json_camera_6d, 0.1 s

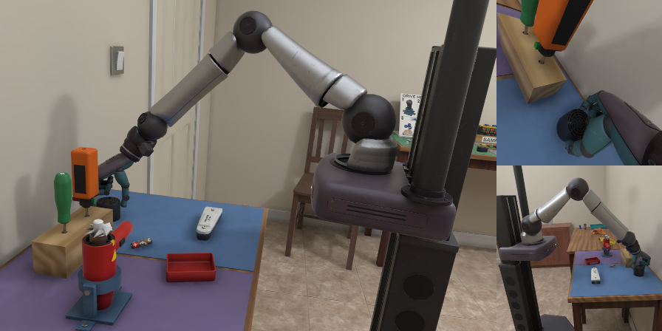R -368 100 1031, -8 95 29, -93 3 -37, 39, tips 15 9 124, 15 84 125, 6 44 74, -10 40 66, -22 39 60. Base. Camera 463, 9 -95 -29
{"arm": {"position": [-0.368, 0.100, 1.031], "rotation": [0.359, 0.296, -0.885, -0.930, 0.028, -0.368], "gripper": 0.039, "thumb": [0.015, 0.009, 0.124], "index": [0.015, 0.084, 0.125], "middle": [0.006, 0.044, 0.074], "ring": [-0.010, 0.040, 0.066], "little": [-0.022, 0.039, 0.060]}, "base": [0.000, 0.000, 0.000]}

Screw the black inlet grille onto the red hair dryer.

{"arm": {"position": [-0.368, 0.100, 1.031], "rotation": [0.359, 0.296, -0.885, -0.929, 0.028, -0.368], "gripper": 0.034, "thumb": [0.015, 0.013, 0.124], "index": [0.014, 0.079, 0.125], "middle": [0.006, 0.043, 0.073], "ring": [-0.010, 0.040, 0.066], "little": [-0.021, 0.039, 0.059]}, "base": [0.000, 0.000, 0.000]}
